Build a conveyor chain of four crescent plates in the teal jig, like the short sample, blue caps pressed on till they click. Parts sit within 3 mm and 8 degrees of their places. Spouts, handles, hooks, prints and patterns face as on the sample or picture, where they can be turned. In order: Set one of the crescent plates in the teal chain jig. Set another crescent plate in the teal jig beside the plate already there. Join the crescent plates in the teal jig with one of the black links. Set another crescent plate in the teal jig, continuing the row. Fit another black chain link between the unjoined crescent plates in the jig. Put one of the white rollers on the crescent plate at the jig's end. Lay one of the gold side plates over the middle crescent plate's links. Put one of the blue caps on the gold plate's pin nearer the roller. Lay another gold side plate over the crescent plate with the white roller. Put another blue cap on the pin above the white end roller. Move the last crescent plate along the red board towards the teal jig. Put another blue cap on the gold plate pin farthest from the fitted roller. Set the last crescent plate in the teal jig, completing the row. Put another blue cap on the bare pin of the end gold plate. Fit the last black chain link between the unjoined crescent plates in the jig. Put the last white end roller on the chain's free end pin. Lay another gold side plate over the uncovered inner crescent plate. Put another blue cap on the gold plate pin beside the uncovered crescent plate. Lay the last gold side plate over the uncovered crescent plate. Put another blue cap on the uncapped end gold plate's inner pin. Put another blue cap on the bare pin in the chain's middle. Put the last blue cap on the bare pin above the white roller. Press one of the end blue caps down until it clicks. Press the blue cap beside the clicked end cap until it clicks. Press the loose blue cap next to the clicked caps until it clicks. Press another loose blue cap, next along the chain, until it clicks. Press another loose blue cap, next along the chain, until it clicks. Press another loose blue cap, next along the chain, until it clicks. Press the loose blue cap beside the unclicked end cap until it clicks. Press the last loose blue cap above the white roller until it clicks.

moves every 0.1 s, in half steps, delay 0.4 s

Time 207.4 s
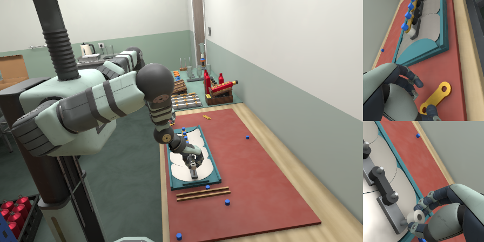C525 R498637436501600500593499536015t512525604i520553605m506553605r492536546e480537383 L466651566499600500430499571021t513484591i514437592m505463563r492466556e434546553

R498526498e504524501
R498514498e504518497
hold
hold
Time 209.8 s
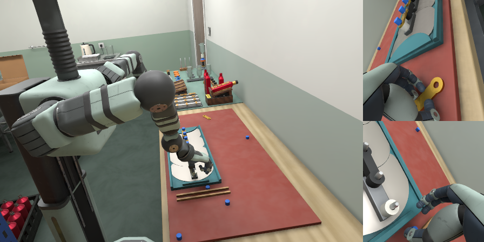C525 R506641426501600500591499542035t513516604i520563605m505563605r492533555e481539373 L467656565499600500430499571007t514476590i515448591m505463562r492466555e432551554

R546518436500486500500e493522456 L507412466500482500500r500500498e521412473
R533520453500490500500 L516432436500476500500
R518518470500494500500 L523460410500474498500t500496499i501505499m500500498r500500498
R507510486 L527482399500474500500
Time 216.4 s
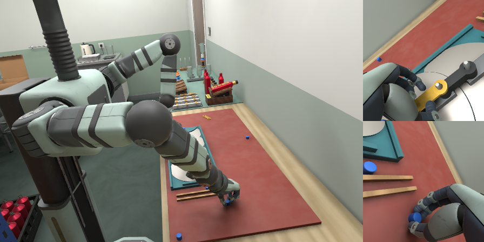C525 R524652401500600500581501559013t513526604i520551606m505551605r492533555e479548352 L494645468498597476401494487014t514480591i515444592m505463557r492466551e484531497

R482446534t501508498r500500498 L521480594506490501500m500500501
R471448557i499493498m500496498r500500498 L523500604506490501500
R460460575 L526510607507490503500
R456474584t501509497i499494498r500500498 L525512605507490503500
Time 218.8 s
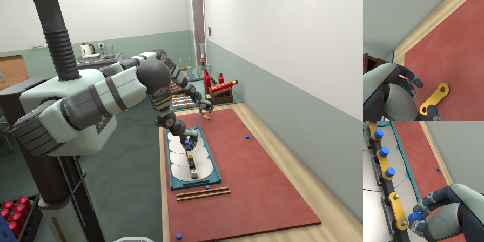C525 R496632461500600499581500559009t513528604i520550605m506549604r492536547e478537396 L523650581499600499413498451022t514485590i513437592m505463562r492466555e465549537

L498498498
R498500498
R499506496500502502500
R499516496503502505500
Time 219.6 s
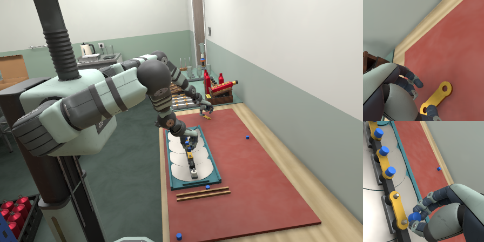C525 R496633460499600500581501559009t513528604i520550605m506549604r492536547e478537396 L524651582499600500413499451022t514485590i513437592m505463562r492466555e466552537

hold
hold
R497504496
R499510496498498502500
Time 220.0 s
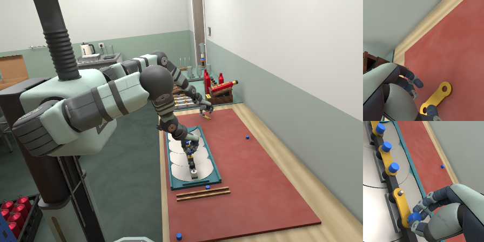C525 R496637460496600501581502558009t513528604i520550605m506549604r492536547e479541395 L524651582499600500413499451022t514485590i513437592m505463562r492466555e466552537

R499512496
R499510496
R498508498
R498504498
Rt502511497i498493498
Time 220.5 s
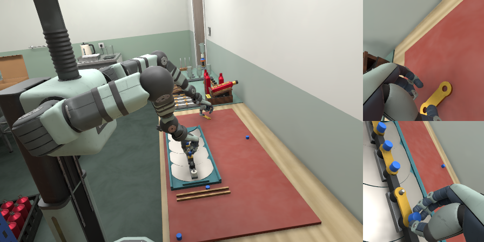C525 R496638460496600501581502559009t513528604i520550605m506549604r492536547e479541395 L523651582499600500413499451022t514485590i513437592m505463562r492466555e466552537

Rt503513496i498492497m499496499
Rt503514495i498491496m499495498
hold
Rt501511497i499493498m500497499 L498500498t500498500i500502500
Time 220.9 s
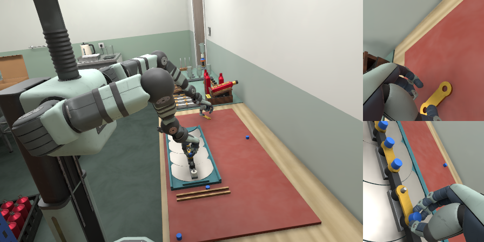C525 R496640460495600501581503559009t513528604i520550605m506549604r492536547e479542395 L523651582499600500413499451022t514485590i513437592m505463562r492466555e466552537

Rt500504499i500498500m500499500 L497512496t501495500i501505500
Rt499500500i500500501m500501500 L499526496500498500500i501505500
Rt500499500i500501500m500501500 L499526496t500496500i501505500
Rt500499500m500501500 L498516498i501505500
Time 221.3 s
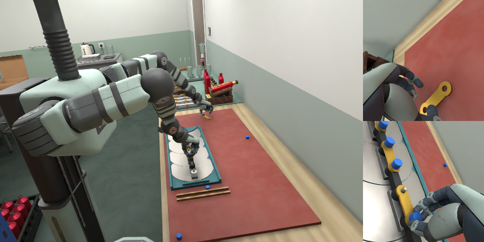C525 R496640460495600501581503559009t514528604i520550605m505548604r492536547e479543395 L523651582499600500413499451022t514485590i513437592m505463562r492466555e466552537

Rt500499500i500501499m500502500 L498506498t500498500i500505500
Rt500497500i499503500m500504500 L495502497t500498500i500505500
R498496498t500493500i500509500m500508500r500499502 Lt500497500i500505500
R500492498t499490500i500510500m500511501r500499504 Lt500496500i500505500
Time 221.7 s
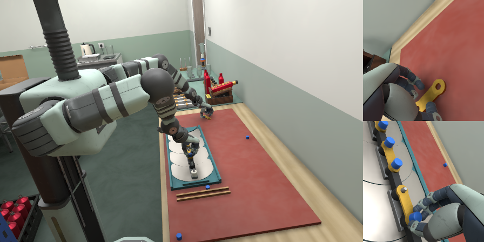C525 R496640460495600501581503559011t514527604i520552606m505550604r492536547e479543395 L524656581499600500413499450015t514480590i514443592m505463562r492466555e466556536

R498476492t499493500r500500505 Lt500496500i500504500
R496462480500502500500r500499505 Lt500500499i500501500
R492464451500506498500r500499504 Lt500498498i500503498m500500498r500500499
R486478421500508498500r500499503 Lt501497498i501503498m500500497r500500497
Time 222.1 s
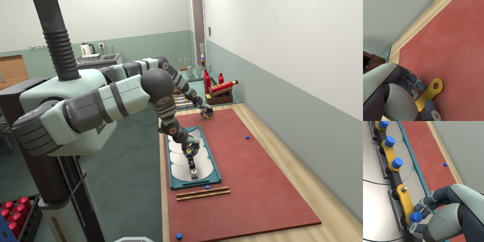C525 R496640460495600501581504559016t514525604i520554605m505553604r492536547e479543395 L524657582499600500413499450010t514478590i515447591m505463562r492466555e466557536

R485494403500508498500t500499500e506484429 Lt501496499i501504499
R485508397500508498500r500500501e507496423 L495496497m500500497
R483514397500508498500e505502422 L496478493r500500498
R483514397500508500500 L495456485500502500500m500500497r500500498
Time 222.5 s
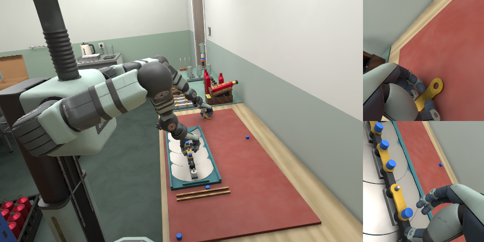C525 R496634455496600501582503558033t513517604i520563605m505562605r492534553e479537391 L524657582499600500413499450008t514477590i515449591m505463562r492466555e466557536

R483514395498508500500 L490440459500504498500
R483514395498508498500 L482442432500508500500m500500498r500499498
R483514395500508498500 L480458408500508500500
R485514395500508498500 L480478398500508500500e504444477
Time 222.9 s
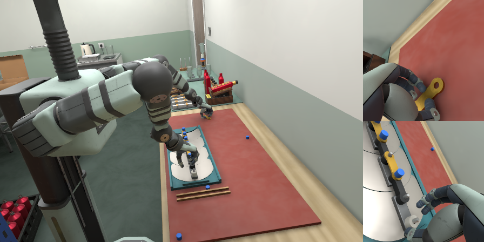C525 R493634437497600501585502553034t513516604i520563605m505562605r492534555e480535375 L524656581499600500413499450007t515476590i515449592m505463558r492466552e466556536

R485516395500510498500 L478488392500510500500m500500498r500499499e505456476
R483516397500510498500 L478492392500510500500e511462471
R483514395500508498500 L478492392500508500500e514468469
R483514397500508498500 L478490392500508500500
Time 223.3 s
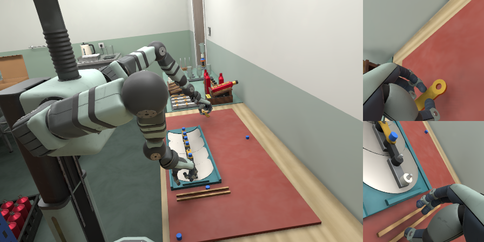C525 R489637415497600500588502548034t513516604i520563605m505562605r492534555e478536356 L522646571499600500411499454007t515476591i515449592m505463556r492466550e466539534

R484518401500508498500e404534397 L478490390500510500500
R486522411498506498500e408534418 L478490392500510500500
R491526436498504498500 L478492392500508500500
R495526464500504500500 L481492394498508500500
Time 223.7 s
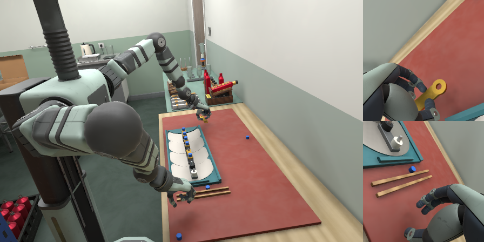C525 R486641394498600501591501541034t513516604i520563605m505562605r492534555e466541330 L517643549499600500408500460007t515476591i515449592m505463554r492465549e467530528

R497518484500502500500 L481492396498508502500
L479492396500508502500
L477492394500508500500
L476490393500510500500
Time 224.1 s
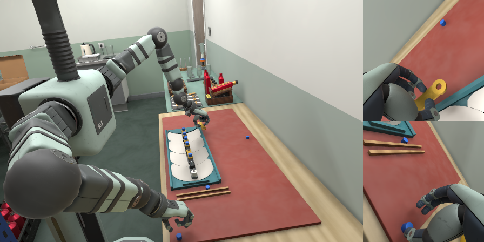C525 R482646374500600500593500536034t513516604i520563605m505562605r492534555e447549313 L512641523500600501406500467007t515476591i515449592m505463554r492465549e471525520

L478490390500510500500
L479492394500508500500
L479492394498508500500
L479492394498508500500
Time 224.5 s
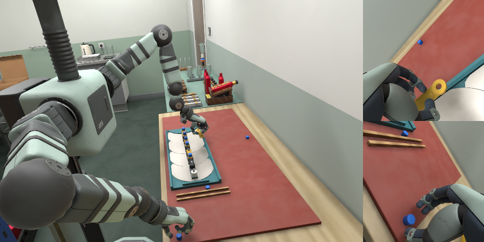C525 R482648372500600500593500536034t513516604i520563605m505562605r492534555e446551311 L508640500499600501404499473007t515476591i515449592m505463554r492465549e477522505

L477492394500508500500
L477490396500508500500
L480492400500508500500e485506427
L482494408500508500500e499518465
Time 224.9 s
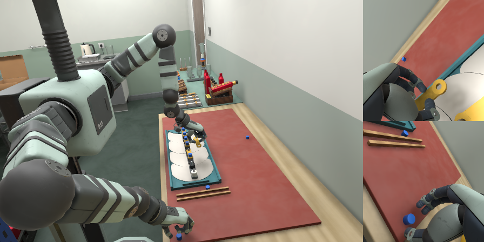C525 R482648371500600500593500536034t513516604i520563605m505562605r492534555e446550311 L504638477499600500402500480007t515476591i515449592m505463554r492465549e481521483

L485496427e507522486
L491498453498504500500e504516487
L493500477e500508488
Le499502496
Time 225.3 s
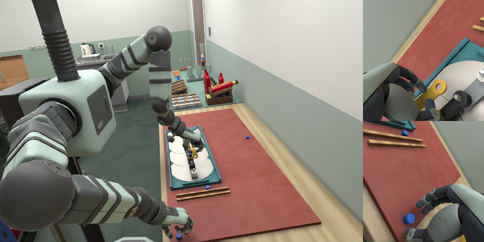C525 R482648371500600501593500536034t513516604i520563605m505562605r492534555e446550311 L500636458499600501401499485007t515476591i515449592m505463554r492465549e478522461

hold
L498498502500500498500
hold
hold
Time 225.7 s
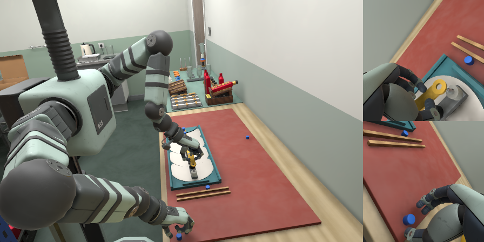C525 R482648371500600500593500536034t513516604i520563605m505562605r492534555e446550312 L497636443499600501401499489007t515476591i515449592m505463554r492465549e478525458

hold
hold
L499498504
R497498505
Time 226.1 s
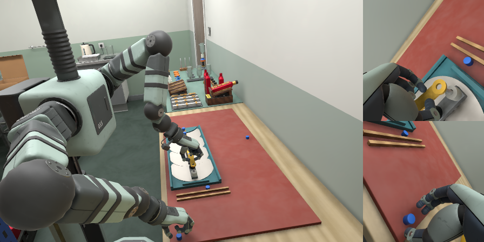C525 R482648371500600500593500536034t513516604i520563605m505562605r492534555e446550311 L497636443500600500401500489007t515476591i515449592m505463554r492465549e478525458

hold
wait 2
L496506503490500500500
L497512505480500500500
L499516506474500501500
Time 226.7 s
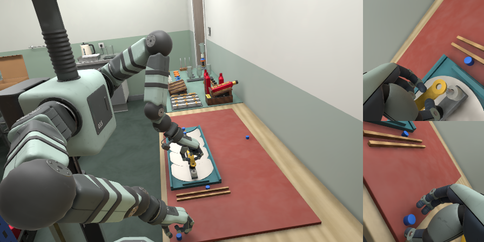C525 R482648372500600500593500536034t513516604i520563605m505562605r492534555e446550312 L497636443500600500401500489007t515476591i515449592m505463554r492465549e478525458

L499516506476502501500
L499514504486502501500t499498499i500505498
L496512501
R498500500 L498508498
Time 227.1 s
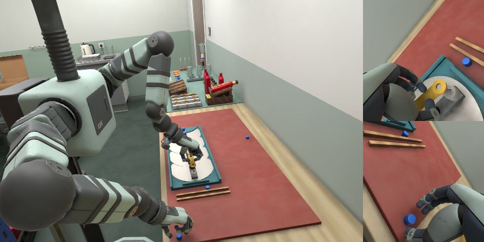C525 R482648372500600501593500536034t513516604i520563605m505562605r492534555e446550312 L497637443500600493401499489007t515476591i515449592m505463554r492465549e480526462

hold
hold
hold
L499504504498498498500
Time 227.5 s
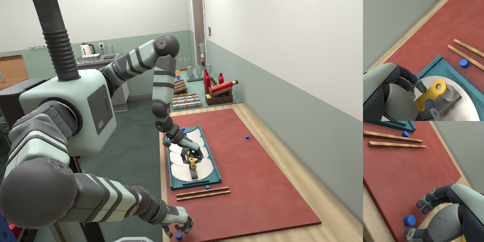C525 R482648372500600500593500536034t513516604i520563605m505562605r492534555e446550312 L497640444499598482401497490007t515476591i515449592m505463554r492465549e483529469

L499508504496498499500
R498498500 L498514502
L498516502
L498514502
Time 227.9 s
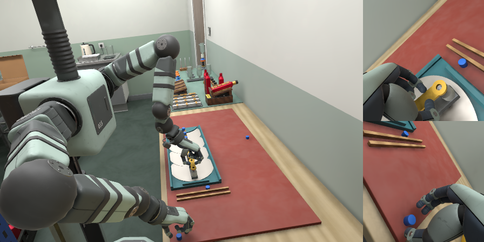C525 R482648372500600500593500536034t513516604i520563605m505562605r492534555e447551312 L497641443499598483401497490007t514476591i515449592m505463554r492465549e484530469

L500508500
hold
hold
R498510502t500501500i500498500m501498500 Li501503498
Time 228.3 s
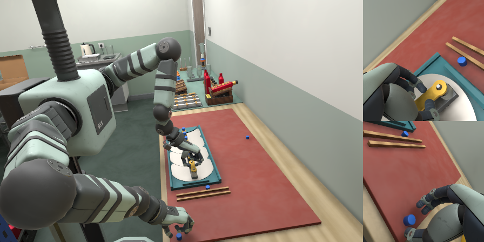C525 R482648372500600500593500536034t513516604i520563605m505562605r492534555e446550312 L497644443499598481401497489007t514476591i515449592m505463554r492465549e485533470

R498520502t500504500i500495500m501495500 Lt500499499i500501499
R498518502t500508500i500492500m500492500 Lt500501500i500499500
R498512502t500510500i500490500m500490500
Rt500510500i500495500m500495500 Lt500502500i500499500
